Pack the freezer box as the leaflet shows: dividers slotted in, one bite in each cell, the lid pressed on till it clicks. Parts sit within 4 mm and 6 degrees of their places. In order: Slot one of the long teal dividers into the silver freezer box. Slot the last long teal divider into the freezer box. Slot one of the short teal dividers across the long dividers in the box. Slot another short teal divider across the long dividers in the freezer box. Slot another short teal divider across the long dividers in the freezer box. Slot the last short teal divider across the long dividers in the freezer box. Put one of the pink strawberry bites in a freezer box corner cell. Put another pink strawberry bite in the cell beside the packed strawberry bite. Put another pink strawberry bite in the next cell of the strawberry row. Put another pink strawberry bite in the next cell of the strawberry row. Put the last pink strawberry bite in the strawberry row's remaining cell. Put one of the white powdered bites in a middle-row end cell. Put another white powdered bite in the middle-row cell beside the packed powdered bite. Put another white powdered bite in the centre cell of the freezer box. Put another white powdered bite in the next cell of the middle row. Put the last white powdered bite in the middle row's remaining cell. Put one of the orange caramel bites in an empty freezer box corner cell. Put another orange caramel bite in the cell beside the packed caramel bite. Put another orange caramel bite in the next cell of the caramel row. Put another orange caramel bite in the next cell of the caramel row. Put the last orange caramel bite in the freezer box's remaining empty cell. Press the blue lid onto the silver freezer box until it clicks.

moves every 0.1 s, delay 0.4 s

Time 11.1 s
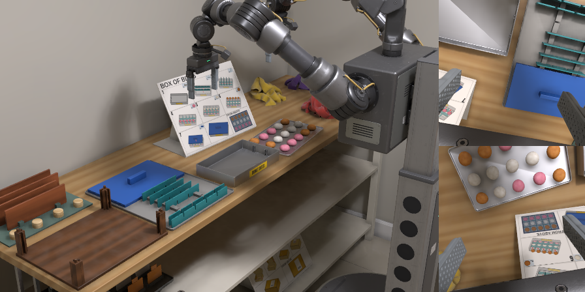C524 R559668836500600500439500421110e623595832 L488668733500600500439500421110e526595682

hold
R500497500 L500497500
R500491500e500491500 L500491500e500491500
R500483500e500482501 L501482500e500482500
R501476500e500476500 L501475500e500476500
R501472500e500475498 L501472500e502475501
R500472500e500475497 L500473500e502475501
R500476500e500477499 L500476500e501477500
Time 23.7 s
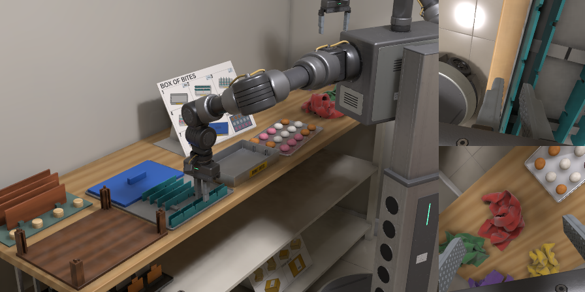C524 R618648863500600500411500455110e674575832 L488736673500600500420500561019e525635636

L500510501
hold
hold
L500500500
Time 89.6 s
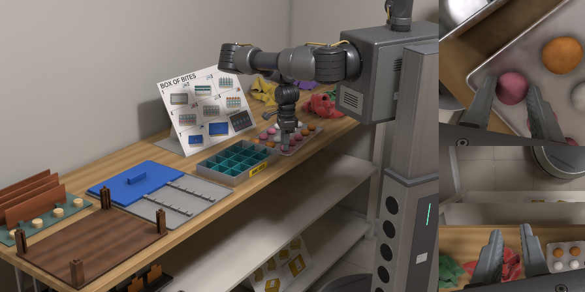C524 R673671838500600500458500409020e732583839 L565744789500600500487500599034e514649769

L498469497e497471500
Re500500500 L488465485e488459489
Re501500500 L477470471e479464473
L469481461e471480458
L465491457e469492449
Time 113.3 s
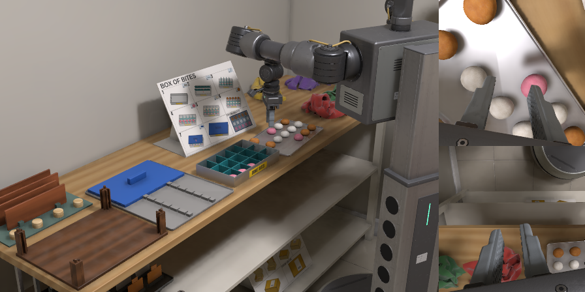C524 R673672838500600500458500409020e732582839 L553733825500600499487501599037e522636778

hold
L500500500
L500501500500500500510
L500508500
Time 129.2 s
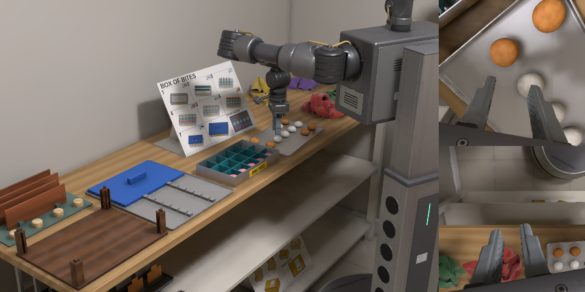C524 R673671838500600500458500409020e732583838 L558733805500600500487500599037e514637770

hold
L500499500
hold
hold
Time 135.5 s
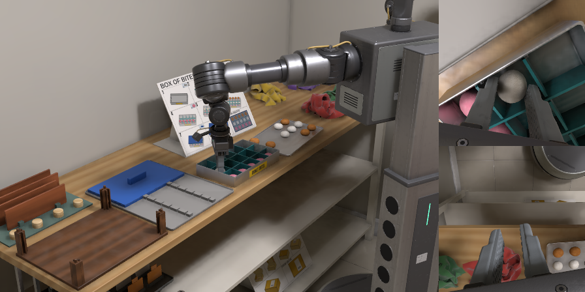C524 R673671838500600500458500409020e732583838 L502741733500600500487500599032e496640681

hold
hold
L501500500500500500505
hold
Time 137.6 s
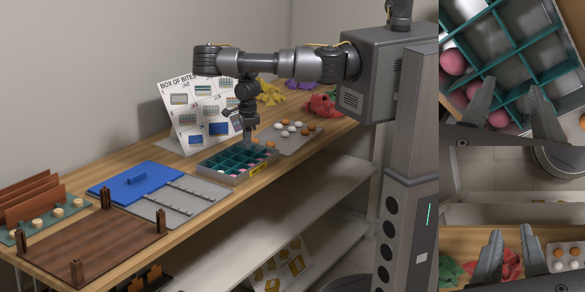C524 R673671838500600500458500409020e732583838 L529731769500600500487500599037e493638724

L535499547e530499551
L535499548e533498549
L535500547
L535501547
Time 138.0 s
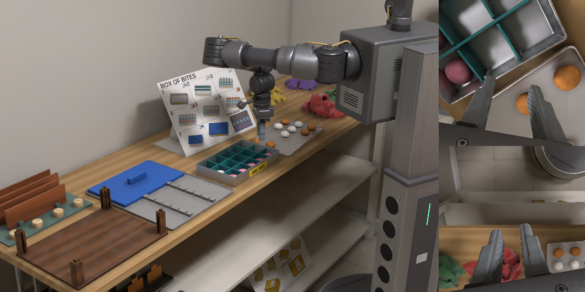C524 R673672838500600500458500409020e732583839 L543732789500600500487500599037e501638749

L533504545
L529508539
L520513527
L511513515
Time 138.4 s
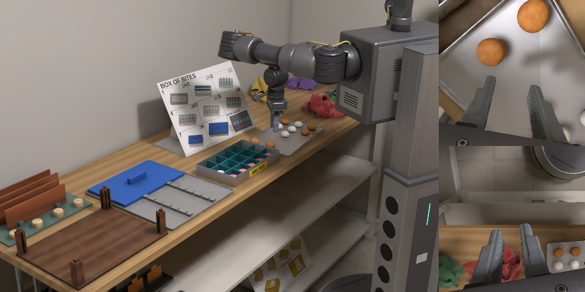C524 R673672838500600500458500409020e732583838 L557732809500600500487500599037e515638770

L504507506
hold
hold
hold
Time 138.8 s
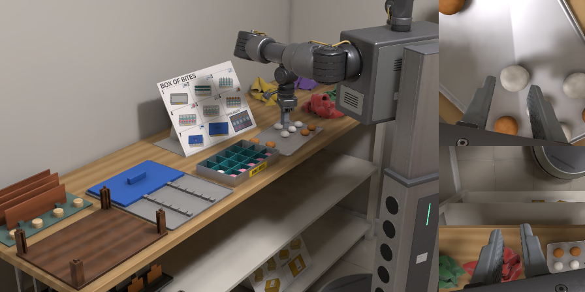C524 R673672838500600500458500409020e732583838 L568736823500600499487501599037e529641783

L500507500500500500510
L499515499
L499517499
L499513499
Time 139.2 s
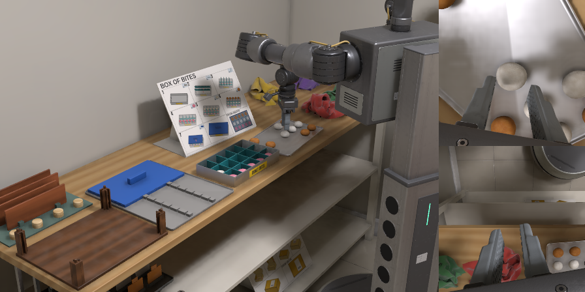C524 R673671838500600500458500409020e732583838 L568737824500600500487500599037e530643784

L500507499
L500503499
hold
hold
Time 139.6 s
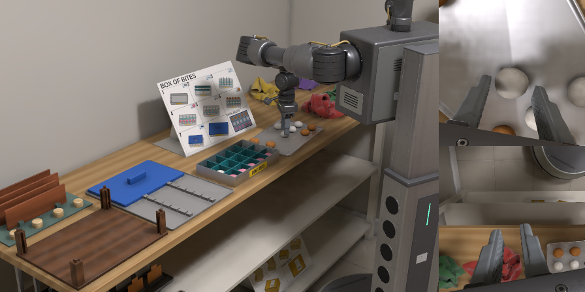C524 R673672838500600500458500409020e732583838 L568742824500600500487500599047e531646784

hold
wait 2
L500499500500500500484
hold
hold
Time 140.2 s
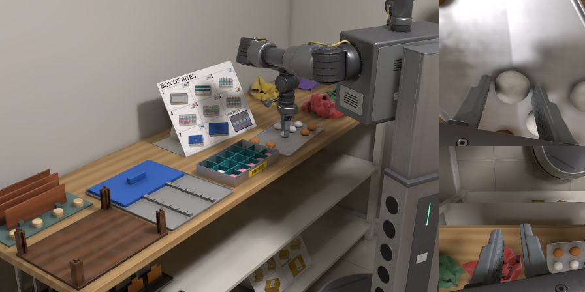C524 R673672838500600500458500409020e732583838 L568743824500600500487500599047e531647784

hold
hold
hold
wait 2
L500484499e498485500
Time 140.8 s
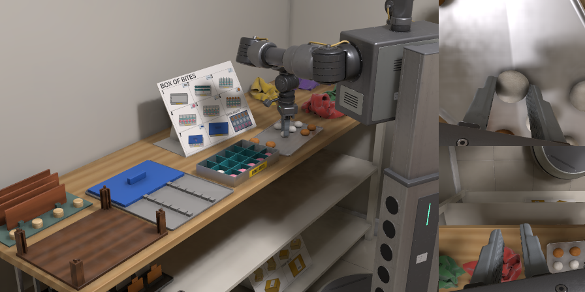C524 R673672838500600500458500409020e732583838 L568743824500600500487500599034e531647784

L498469496
L488464484
L477471469e469473476
L469481459e464474468
L466491453e464483463
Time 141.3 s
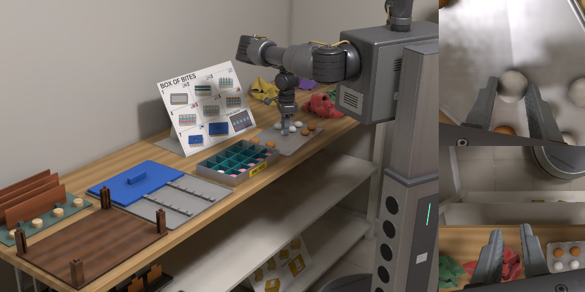C524 R673671838500600500458500409020e732583838 L568739823500600500487500599032e530645784

L466498452
L466499453
L466499453
L465500453
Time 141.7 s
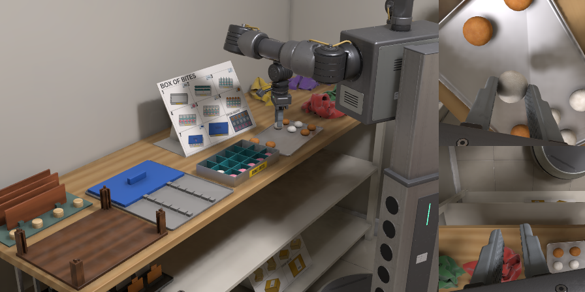C524 R673671838500600500458500409020e732583839 L559728810500600500487500599032e520634776

L465501453
L466500453e477498445
L466500453e479498440
L466500453e483500437
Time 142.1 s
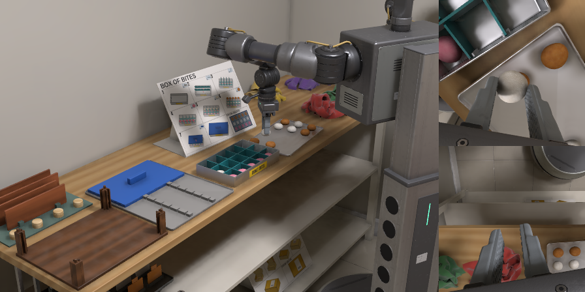C524 R673672838499600500458500409020e732583838 L544728791500600500487500599032e505632757

L466500452e487502434
L467501453
L466505454
L469509458
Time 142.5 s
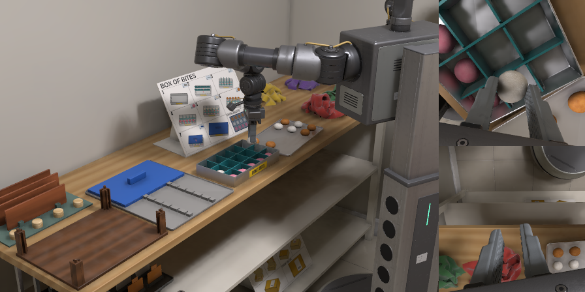C524 R673672838500600500458500409020e732583839 L530728771500600500487500599032e495632733

L477514468
L486517480
L493512492
L498505498
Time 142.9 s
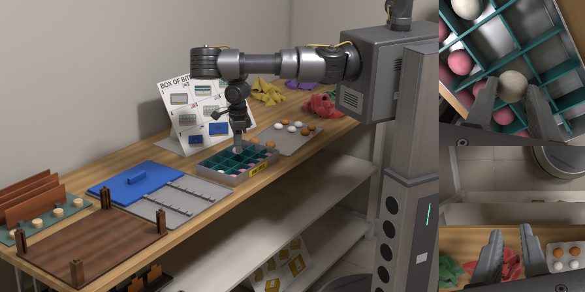C524 R673671838500600500458500409020e732583839 L516730752500600500487500599032e492634706

hold
hold
hold
hold
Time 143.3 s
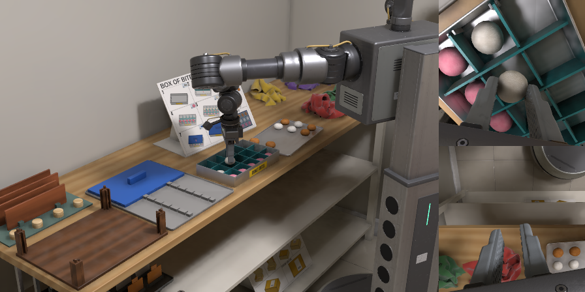C524 R673671838500600500458500409020e732583839 L511735744500600500487500599032e493638694

hold
L500502501
L500504500
L500506500
L500506500
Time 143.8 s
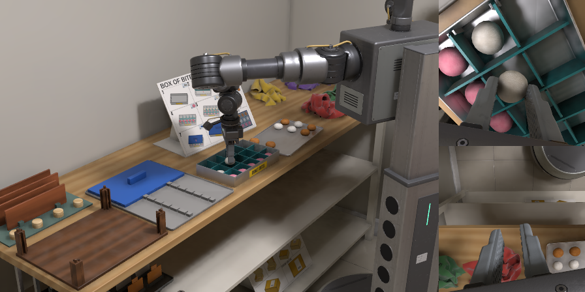C524 R673671838500600500458500409020e732583839 L511735744500600500487500599032e493638694

L500505500
L500505500
L500505500
L500505500
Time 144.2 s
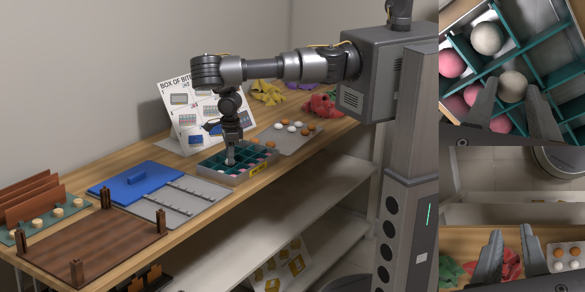C524 R673671838500600500458500409020e732583839 L511736744500600500487500599032e493638694

L500505500
L500506500
L500506500
L500505500
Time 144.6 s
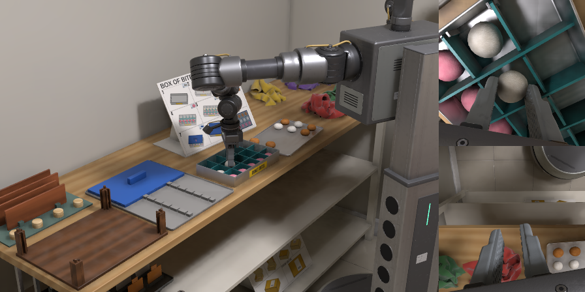C524 R673671838500600500458500409020e732583839 L511739744500600500487500599032e493639695

L500505500
L500505500
hold
L500501500
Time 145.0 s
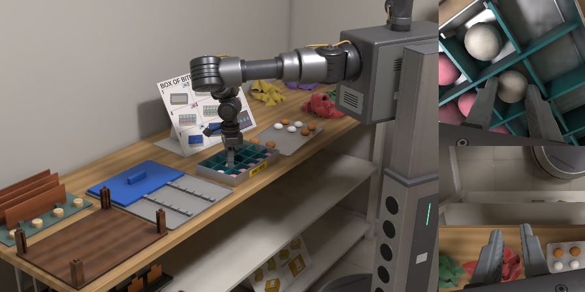C524 R673671838500600500458500409020e732583839 L511741744500600500487500599032e492640696

hold
hold
L500500500500500500505
hold
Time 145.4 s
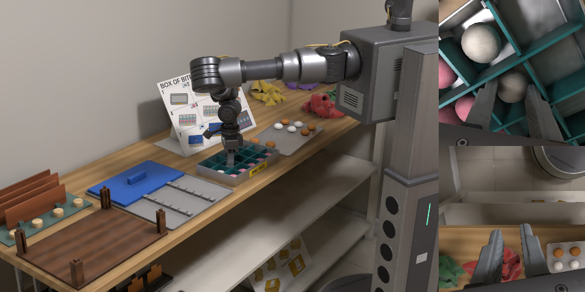C524 R673671838500600500458500409020e732583839 L511743744500600500487500599032e492641697

hold
hold
L500499500
L500497500
L500496500
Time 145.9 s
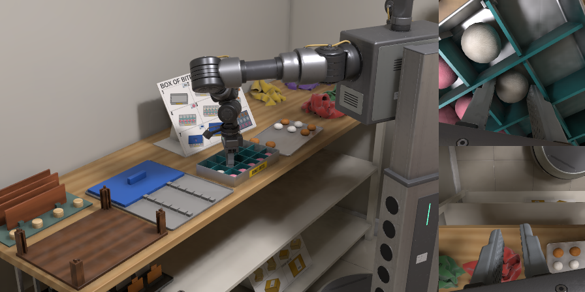C524 R673672838500600500458500409020e732583839 L511743744500600500487500599037e492641697

hold
hold
hold
L500499500500500500497
hold
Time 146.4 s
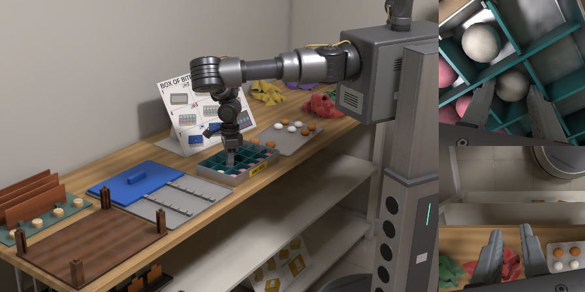C524 R673671838500600500458500409020e732583839 L511742744500600500487500599037e492640696

L501495500
L501481500
L505470506
L516474523
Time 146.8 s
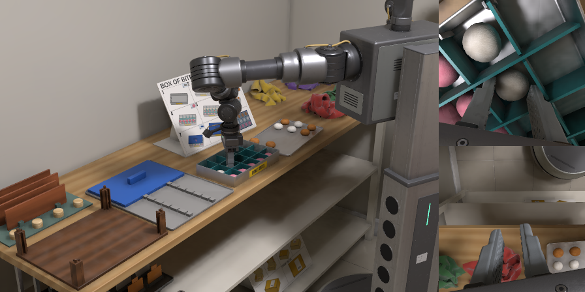C524 R673671838500600500458500409020e732583839 L511742744500600500487500599035e492640696

L528486538
Re500500499 L534495547e499493566
L534499549e504496569
L534500548e509497568
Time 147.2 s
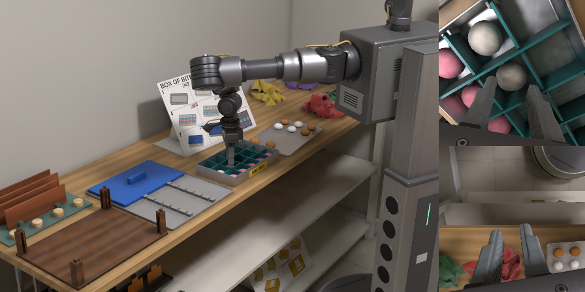C524 R672671838500600500458500409020e732583839 L511735745500600500487500599034e493638695

L535500547e513498565
L535499547e518498563
L535500547
L535500548
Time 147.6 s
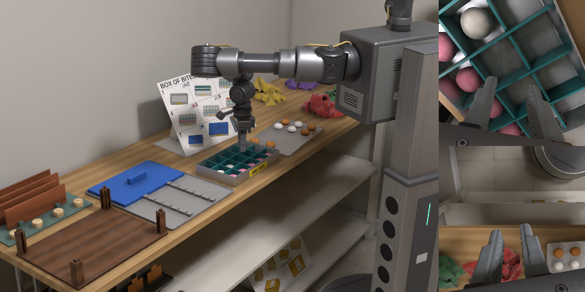C524 R673672838500600500458500409020e732583838 L524732763500600500487500599034e492636719

L534500548
L534499548
L535499547
L535500547e534500545
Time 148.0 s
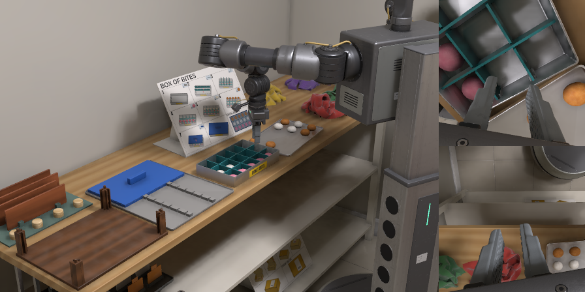C524 R673671838500600500458500409020e732582838 L538732782500600500487500599034e499635745

L534500547e538500541
L534500548e539500540
L534501547
L533503546
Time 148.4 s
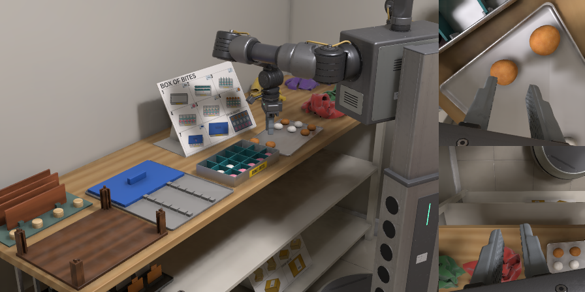C524 R673671838500600500458500409020e732582838 L552731803500600499487501599034e512636767

L531506542
L522511531
L514513520
L506509509
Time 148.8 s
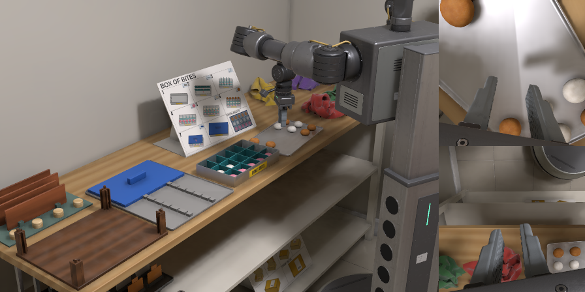C524 R673672838500600500458500409020e732583838 L566732822500600499487501599034e528637783

hold
hold
L499500499
hold
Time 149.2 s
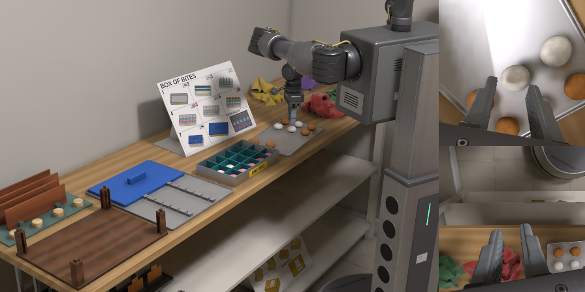C524 R673672838500600500458500409020e732583838 L576736836500600499487501599034e543641792

hold
L500508500500500500513
L500515500
L500517500
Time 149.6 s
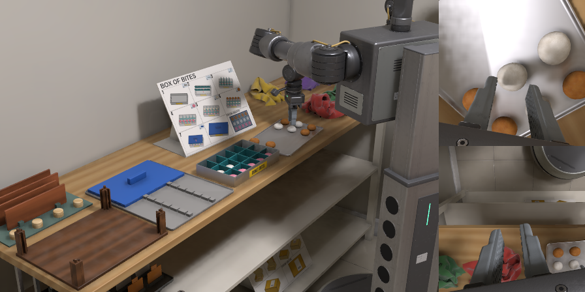C524 R673671838500600500458500409020e732583838 L577736837500600500487500599034e544641793

L500513500
L500508500
hold
hold
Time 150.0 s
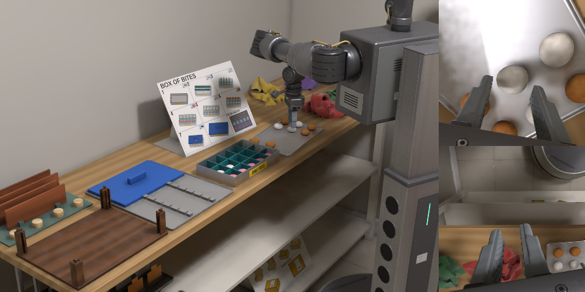C524 R673672838500600500458500409020e732583838 L577740837500600500487500599047e544644793

hold
hold
L500499500500500500484
hold
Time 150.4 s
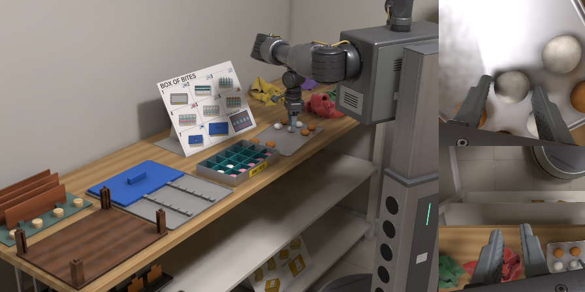C524 R673672838500600500458500409020e732583838 L577743837500600500487500599047e545646793

hold
hold
hold
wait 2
L500484499
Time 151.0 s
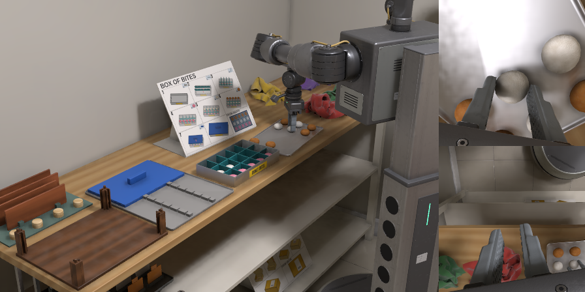C524 R673672838500600500458500409020e732583838 L577743837500600500487500599035e545646793

L497468496
L488463483e476471489
L477471467e462476479
Re501499500 L469482456e454484470
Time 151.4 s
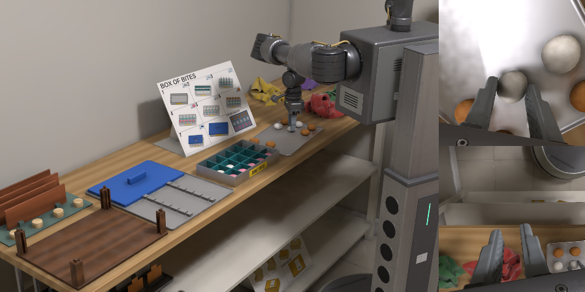C524 R673672838500600500458500409020e732583838 L577743837500600500487500599032e545646793

L466492452e454492466
L465498451e455495463
L466499452
L466500452
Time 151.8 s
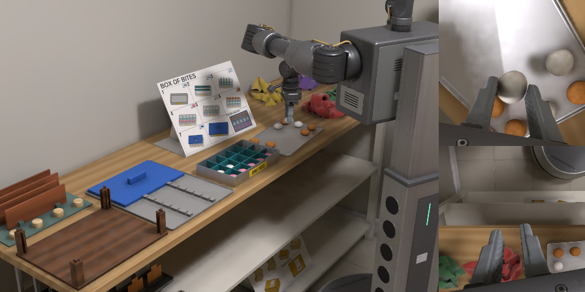C524 R673672838499600500458500409020e732583838 L570729828500600500487500599032e536637788

L466501451
L466501451
L466500451
L466500451e471496447
